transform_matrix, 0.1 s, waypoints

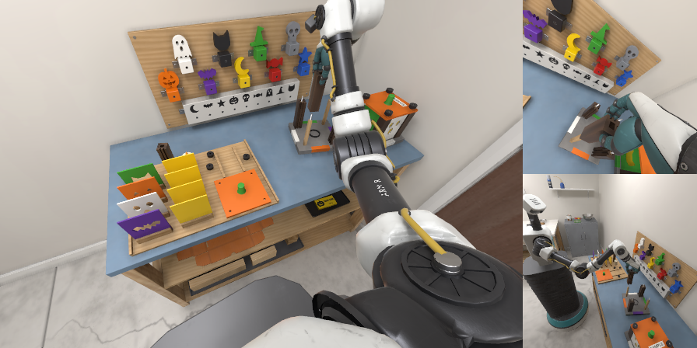R 570 -529 316, 0 0 -100, 93 -37 0, 26, tips 15 25 124, 24 66 125, 6 67 125, -10 42 56, -22 42 51. Base. Head -29 49. Camera 78 -43 642, 55 -31 -78, -48 -88 1
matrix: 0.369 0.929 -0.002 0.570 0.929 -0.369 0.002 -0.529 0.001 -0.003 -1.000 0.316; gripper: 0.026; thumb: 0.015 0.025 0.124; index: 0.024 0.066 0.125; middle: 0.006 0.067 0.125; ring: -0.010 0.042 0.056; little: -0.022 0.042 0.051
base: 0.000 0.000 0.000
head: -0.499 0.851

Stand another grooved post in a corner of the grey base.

matrix: 0.367 0.930 0.002 0.571 0.930 -0.367 -0.001 -0.529 -0.001 0.002 -1.000 0.305; gripper: 0.012; thumb: 0.017 0.046 0.119; index: 0.023 0.056 0.123; middle: 0.006 0.056 0.121; ring: -0.009 0.041 0.057; little: -0.021 0.042 0.051
head: -0.500 0.848
